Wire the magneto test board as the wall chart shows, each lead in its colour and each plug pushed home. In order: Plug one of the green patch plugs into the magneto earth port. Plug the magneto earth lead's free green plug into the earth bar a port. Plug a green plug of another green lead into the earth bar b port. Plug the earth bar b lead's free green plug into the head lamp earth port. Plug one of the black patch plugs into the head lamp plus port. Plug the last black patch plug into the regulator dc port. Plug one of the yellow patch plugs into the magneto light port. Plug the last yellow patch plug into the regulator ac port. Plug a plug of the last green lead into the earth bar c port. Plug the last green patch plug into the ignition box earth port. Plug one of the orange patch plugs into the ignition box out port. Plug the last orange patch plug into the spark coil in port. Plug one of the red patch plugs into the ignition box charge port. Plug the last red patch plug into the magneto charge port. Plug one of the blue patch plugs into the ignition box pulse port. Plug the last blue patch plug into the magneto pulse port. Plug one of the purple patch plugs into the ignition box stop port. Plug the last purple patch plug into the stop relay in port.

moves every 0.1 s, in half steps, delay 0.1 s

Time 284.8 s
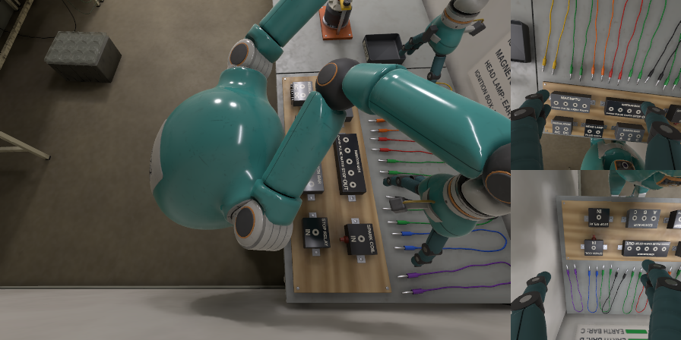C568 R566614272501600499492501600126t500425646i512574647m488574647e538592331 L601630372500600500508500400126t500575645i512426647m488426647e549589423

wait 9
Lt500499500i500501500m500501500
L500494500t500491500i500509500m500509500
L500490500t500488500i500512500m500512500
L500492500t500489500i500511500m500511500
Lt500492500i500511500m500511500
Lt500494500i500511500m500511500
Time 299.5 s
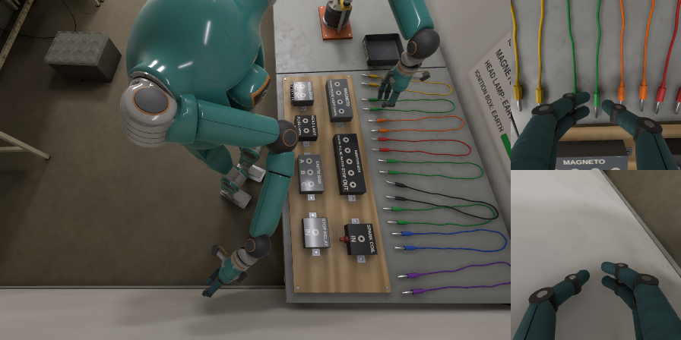C568 R454709235433554449518579559016t500482645i512516647m488516647e510646331 L606682388500600500491500400016t500517645i512484646m488484646e577602454

R415596519524484521500
R414592521528484519500
R414592526530486519500
R415592532531488516500
R415592536531488513500
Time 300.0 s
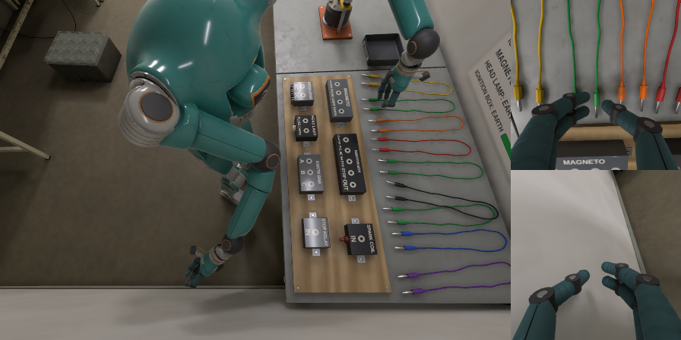C568 R432733240430553452497564577017t500482645i512516646m488516646e501659326 L606682388500600500491500400016t500517645i512484646m488484646e577602454

R417590540532490510500
R420590545534490510500
R425590552533492508500
R427590560534494505500
R433590568537496501500
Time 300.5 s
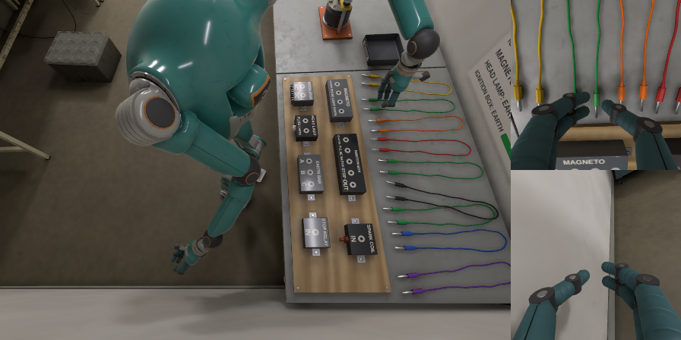C568 R408760255428560465483533593017t500482645i512516646m488516646e483674319 L606682388500600500491500400016t500517645i512484646m488484646e577602454

R442588572537498497500e436536494
R448586578536500495500e426538513
R453586589535502493500e422534515
R465582594535506489500e429526510
R474574599535508489500e436520501
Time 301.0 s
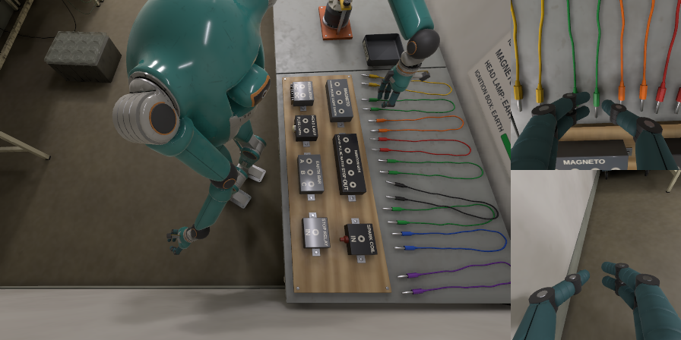C568 R395784278431571488484502599017t500482645i512516646m488516646e463683321 L606682388500600500491500400016t500517645i512484646m488484646e577602454

R482570606534510487500e438516502
R490562608532512488500
R496552612532516488500e444510500
R504542613530518489500e445508499
R505530607529520490500
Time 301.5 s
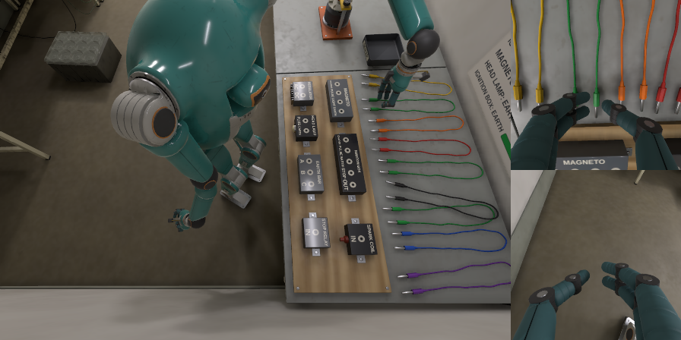C568 R393800309439577519495473596017t500482645i512516646m488516646e447686321 L606682388500600500491500400016t500517645i512484646m488484646e577602454

R508520595523518493500
R510510576518516495500
R507504557514512497500
R502502530508508498500
R501502511
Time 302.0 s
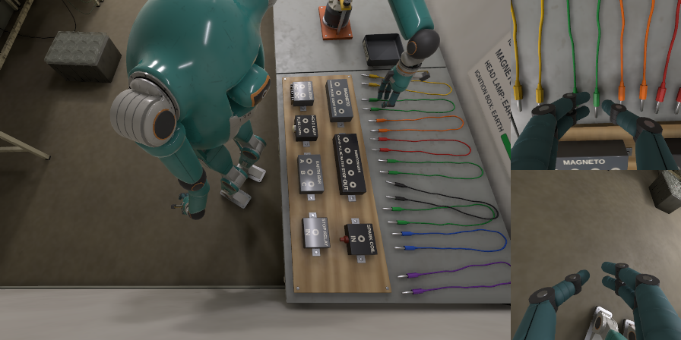C568 R395803327446575538505458591017t500482645i512516646m488516646e439687320 L606682388500600500491500400016t500517645i512484646m488484646e577602454

hold
hold
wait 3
R499500498
hold
hold
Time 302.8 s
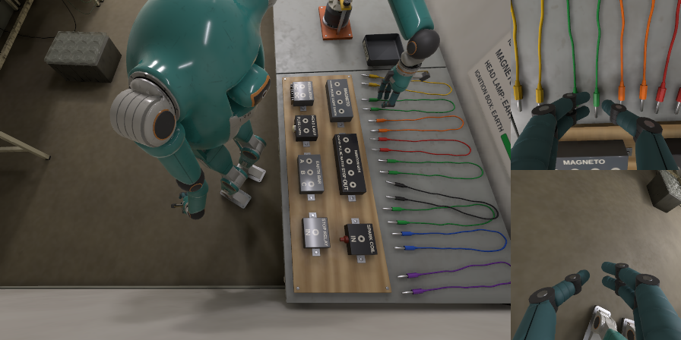C568 R395803327446575538506458591017t500482645i512516646m488516646e439687320 L606682388500600500491500400016t500517645i512484646m488484646e577602454

hold
L499530498500496500500
L497556499500492500500
L496552502
L498532501500498500500t500496500i500504500m500504500
L500522500t500495500i500505500m500505500
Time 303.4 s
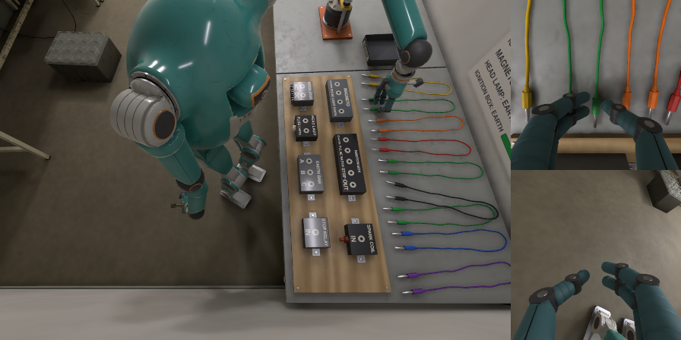C568 R395803327446575538506458591017t500482645i512516646m488516646e439687320 L605691388500600500495500400016t500517645i512484646m488484646e578607453

L499518498t500495500
L500510500t500495500i500505500m500505500
L501510502t500501500i500505500m500499500
Li500502500
Lt500490496i500507497m500508497
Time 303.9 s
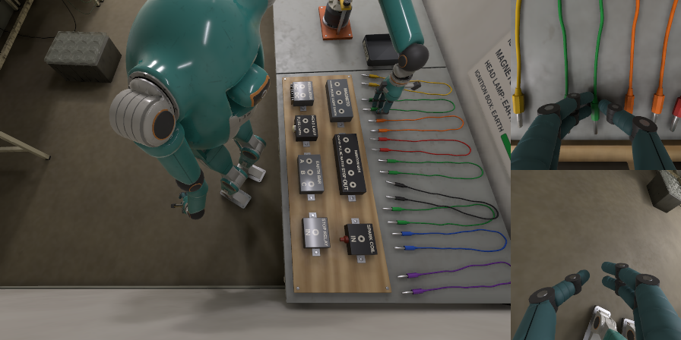C568 R394803328446575538506458591017t500482645i512516646m488516646e438687320 L606693387500600500495500400008t500513645i512489647m488487647e578608452

Lt500481491i500513494m500515494
Lt500474487i500519491m500520491
Lt500478488i500517492m500518492
L499506503t500481490i500515493m500516493
L499500503t500483491i500513494m500515494
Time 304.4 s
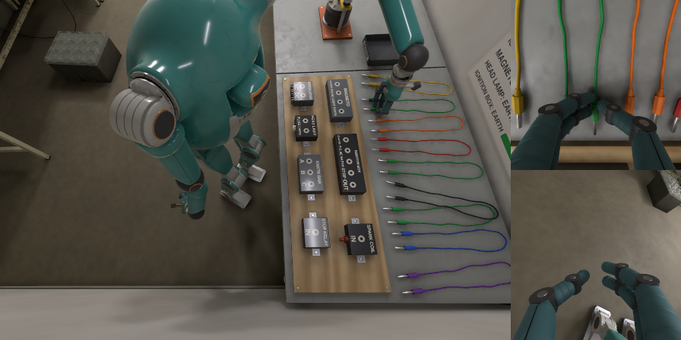C568 R394803327446575538506458591017t500482645i512516646m488516646e439687320 L606693387500600500495500400004t500510644i512490646m488488646e578608452

L498488501t500484493i500512495m500514495
L498472501t500485493m500513495
L497450499496502502500t500486493i500511495m500513495
L495436498496508505500t500486493m500512495
L490430498489522510500t500486494
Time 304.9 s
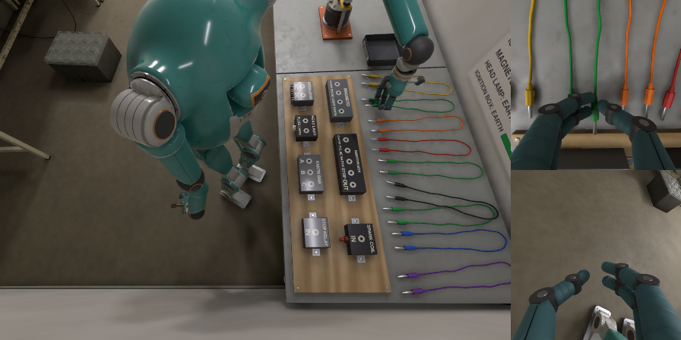C568 R395803327446575538506458591017t500482645i512516646m488516646e439687320 L605686388499600499494499400004t500510645i512490646m488488646e577606454

L487430500483536515500t500487494i500510496
L484436499478546518500
L482444496474550520500
L480454497471550517500m500511496
L479460497468550516500e491494518
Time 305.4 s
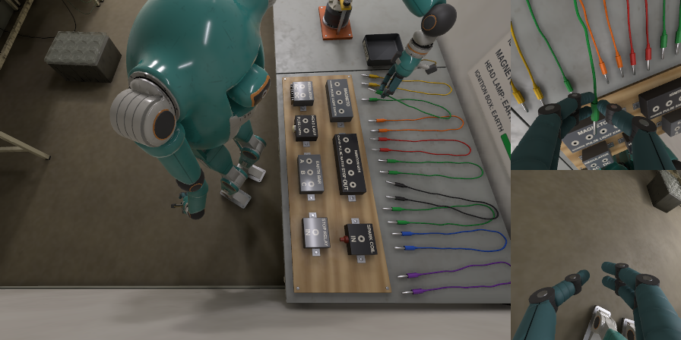C568 R395803327446575538506458591017t500482645i512516646m488516646e439687320 L600668386481597484459477412004t500510645i512490646m488488646e575600460

L479468497464550514500
L478472496459550512500
L477478498458550510500
L477480498456548507500
L475484495452546507500
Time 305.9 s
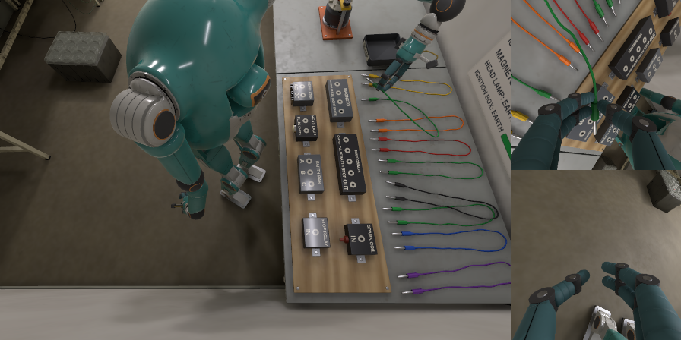C568 R395803327446575538506458591017t500482645i512516646m488516646e439687320 L593659385457582463429444458005t500510645i512490646m488487647e572602466

L475488495451544505500
L475492495449542501500
L475494495445540499500
L473498496443536498500
L473500496441534499500
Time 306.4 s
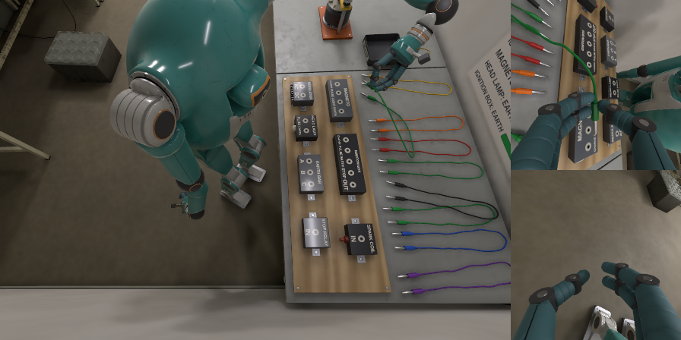C568 R395803327446575538506458591017t500482645i512516646m488516646e439687320 L586656384438559447425437517005t500510645i512490646m488487647e570611468

L473502496440530497500e493540504
L472506494441526494500
L472510494438522493500
L471516492437520492500e479586497
L470520493437516492500e472598494
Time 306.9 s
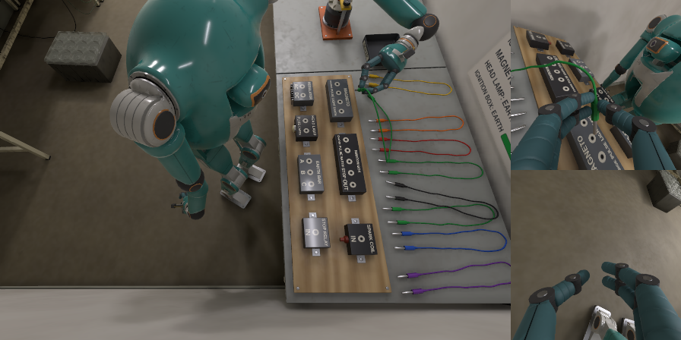C568 R395803327446575538506458591017t500482645i512516646m488516646e439687320 L579657382428531438431461561005t500510645i512490646m488487647e568620469

L473524496442512492500e473582491
L475524495447508493500
L478526496457506495500
L482526496470502495500
L487524496482502496500
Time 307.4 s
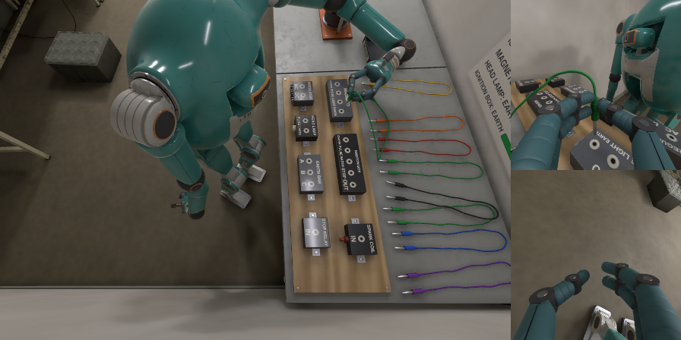C568 R395803327446575538506458591017t500482645i512516646m488516646e439687320 L572663381424505435435501576004t500510645i512490646m488487647e561643466

L492516497491500500500
L497506499498500501500
hold
hold
hold
L501514506499500498500
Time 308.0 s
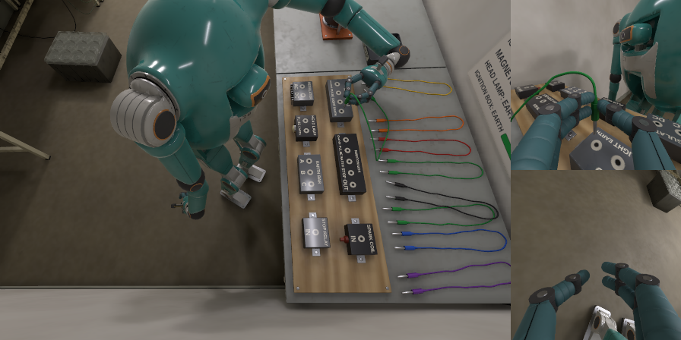C568 R395803327446575538506458591017t500482645i512516646m488516646e439687320 L570665381424502435435504576004t500510645i512490646m488487647e560645465

L502526513
L499528507
L494520496
L495514494
L495512496499500498500
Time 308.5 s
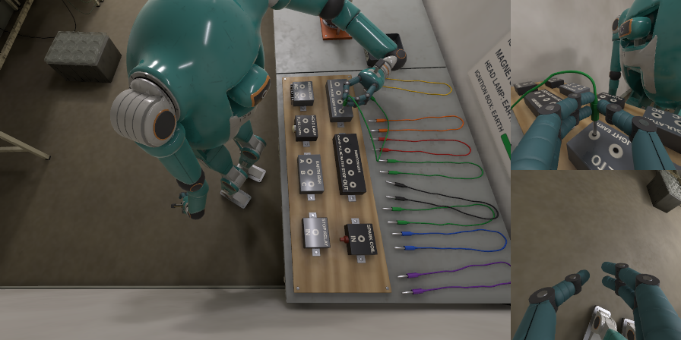C568 R395803327446575538506458591017t500482645i512516646m488516646e439687320 L570671382424503435436505576004t500510645i512490646m488487647e559648464

L500512500
L505514504
L505514504
L502514504
L498512501502500499500
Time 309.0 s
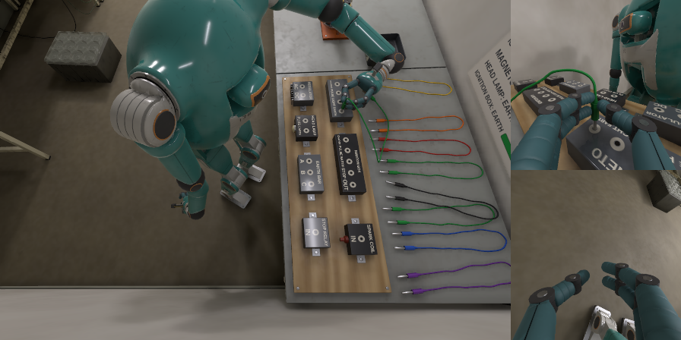C568 R395803327446575538506458591017t500482645i512516646m488516646e439687320 L570674382424503435435506576004t500510645i512490646m488487647e558649463

L498510501504500498500
L497508499503500496500
L497506499504500495500
hold
hold
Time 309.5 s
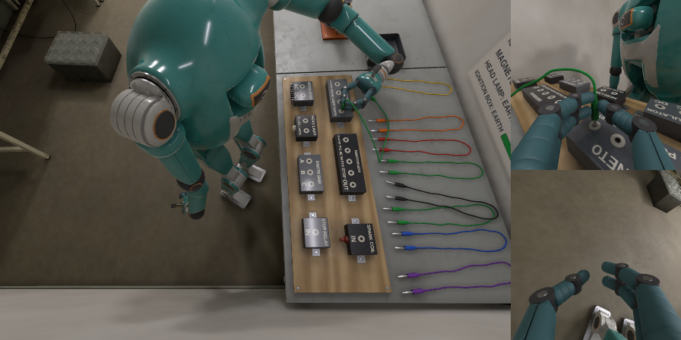C568 R395803327446575538506458591017t500482645i512516646m488516646e439687320 L570675382424505435435506576004t500510645i512490646m488487647e558649463

Lt500488494i500509496
Lt500492496i500506497m500508496
Lt500500499i500500499m500502498
Lt500505501i500495501m500498500
Lt500506501i500495501m500498500
Lt500505501i500495501
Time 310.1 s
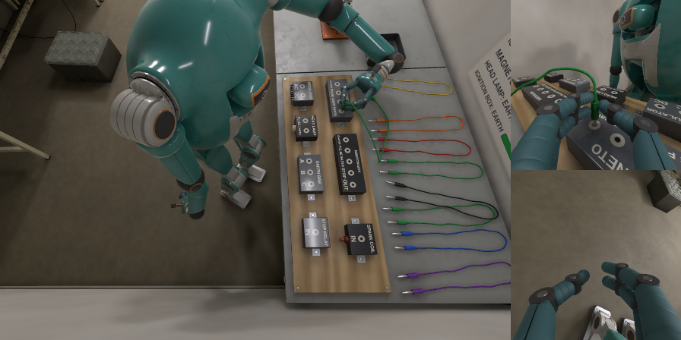C568 R395803327446575538506458591017t500482645i512516646m488516646e439687320 L570676382424506435435505576009t500513645i512487646m488486646e558649463

L497498499t500502500i500498500m500499500
L497492499506500495500
L499486498513500491500t500496500i500505500
L499490498512500492500t500495500
Li500505500
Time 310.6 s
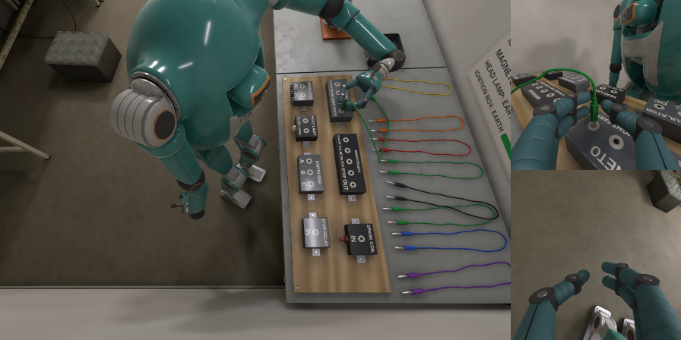C568 R395803327446575538506458591017t500482645i512516646m488516646e439687320 L570674381424513436436503577012t500515645i512487647m488484647e559645466

L500504500t500495500i500505500
Lt500499500i500501500
L500504500t500486493i500512495m500512496
Lt500473484i500523488m500522490e503494501
L500506500t500465476i500530483m500529485
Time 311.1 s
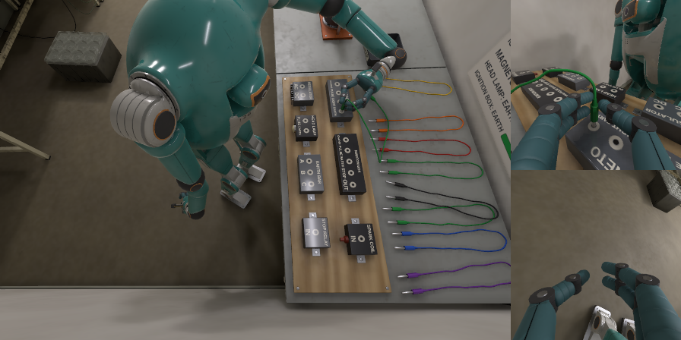C568 R395803327446575538506458591017t500482645i512516646m488516646e439687320 L569675381424514436436503577006t500511645i512490647m488486646e559645466

L502510499m500528486
L501516502t500467477i500528484m500527486
L501520502
L498524501
L497524499
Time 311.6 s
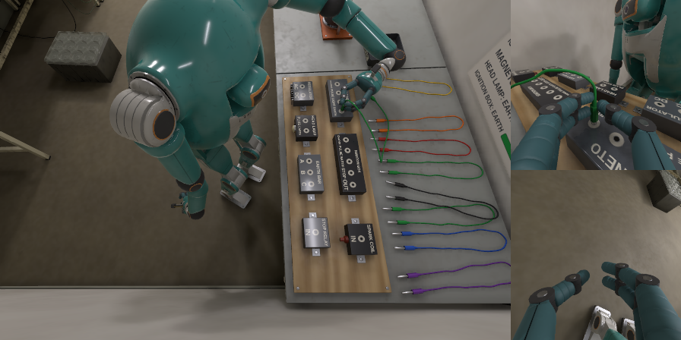C568 R394803327446575538506458591017t500482645i512516646m488516646e439687320 L570677381424514436436504577004t500509644i512490646m488487646e559646465

L498522501
L499520503
L497524504
L497526504
hold
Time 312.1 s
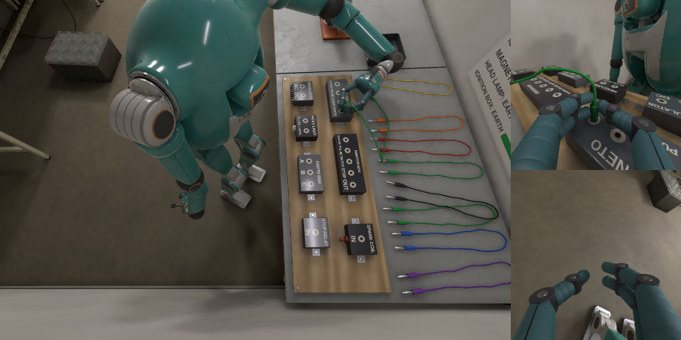C568 R394803328446575538506458591017t500482645i512516646m488516646e439687320 L569678381424513436436505576004t500509644i512490646m488487646e559647464

hold
L497512504t500471481i500526486m500525488
L497500504t500484491i500514493m500514494
L504498507t500501500i500499499m500502500
L512496514t500508501i500494500m500498501
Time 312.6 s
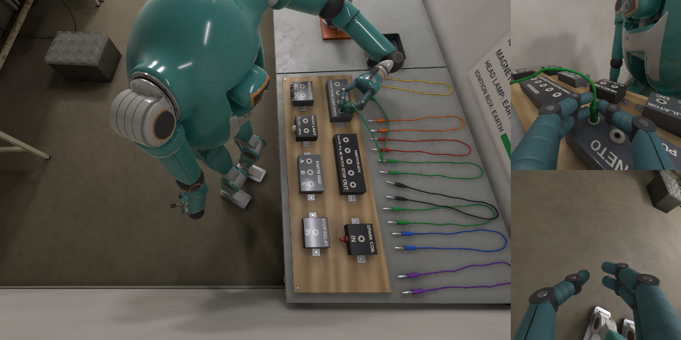C568 R394803327446575538506458591017t500482645i512516646m488516646e439687320 L569678381425514436436503576005t500510644i512489647m488486646e559647465

L526484525t500509501i500494500m500498500
L538468535t500507501i500495500
L541442535t500502501i500498500m500499500
L536418531e516452519
L525406523t500499500i500501500e514448522
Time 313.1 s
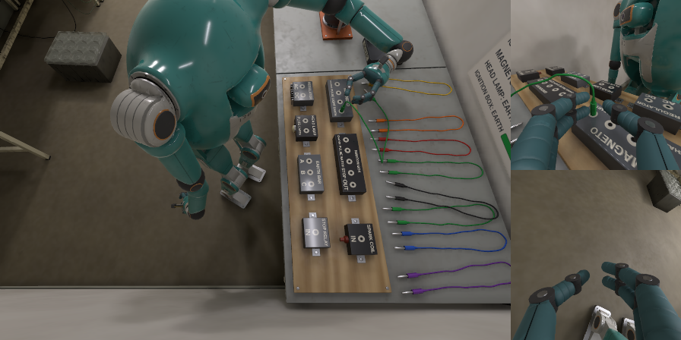C568 R395803327446575538506458591017t500482645i512516646m488516646e439687320 L578668389425514436436503576018t500518646i512483647m488484646e562639467

L516408514e508454521
L507422505e505464515
L503440501e504472512
L500468500
L500490500
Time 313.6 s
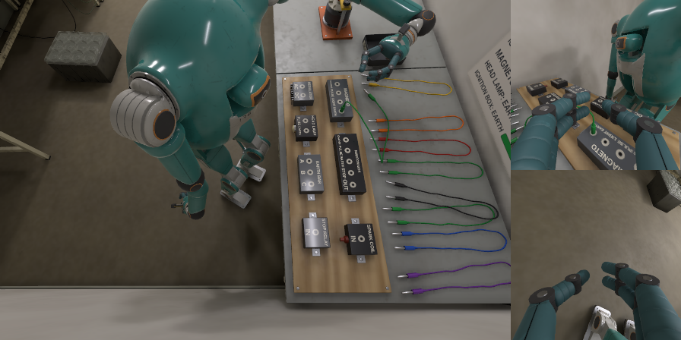C568 R395803327446575538506458591017t500482645i512516646m488516646e439687320 L581648392424515436436503577016t500517646i512484647m488483647e564630471

hold
hold
B501499500
B507495500
B517487500
B528479500
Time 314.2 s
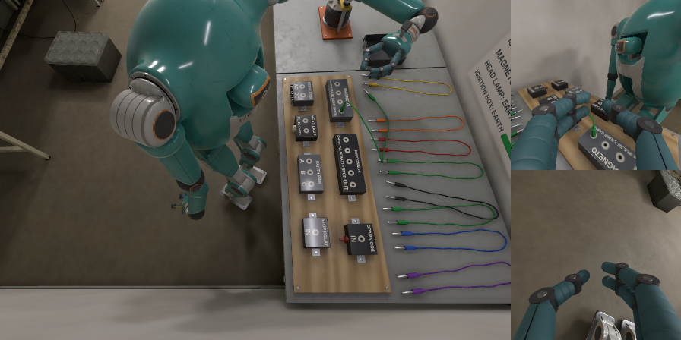C568 R396803326446575538506458591017t500482645i512516646m488516646e440687316 L581647390424514436436504577016t500517646i512484646m488484647e565630468

B536474500
B538472500
B535475499
B527481499
B515489500
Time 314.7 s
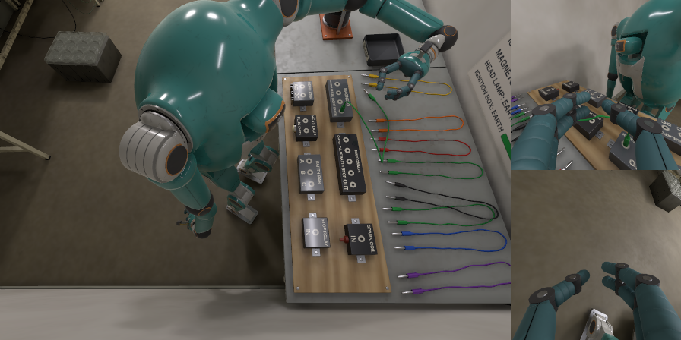C568 R405803304446575538506458591017t500482645i512516646m488516646e450687295 L591647368424514436436503577016t500517646i512484646m488483647e575630447

hold
hold
hold
hold
hold
